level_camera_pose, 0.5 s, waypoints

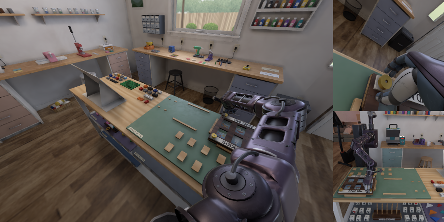R 395 507 548, 0 100 0, 81 0 59, 41, tips 12 13 105, 20 66 105, 5 66 105, -9 34 53, -18 33 48. Base. Camera 563, 0 65 76, 100 0 0
R599627387500600500581500559041t500500500i500500500m500500500r500500500l500500500 B500500500

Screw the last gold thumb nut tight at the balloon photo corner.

R598615386500600500581500559041t501500500r500500502l500500502
